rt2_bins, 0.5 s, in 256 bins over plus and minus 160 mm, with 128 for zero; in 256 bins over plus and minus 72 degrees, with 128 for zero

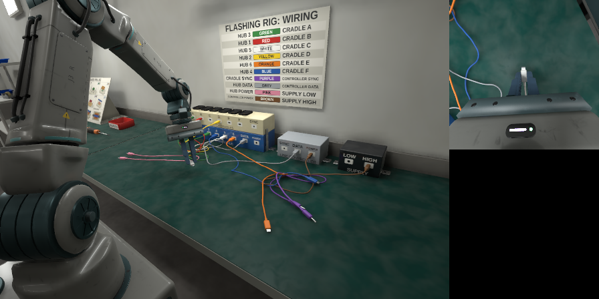R 462 132 55, -16 -30 -94, -89 46 1, 12. Base. Camera 22 -413 382, 68 61 -40, 64 -77 -9

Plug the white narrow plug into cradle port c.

0 165 157 156 127 127 191 241 128 128 128
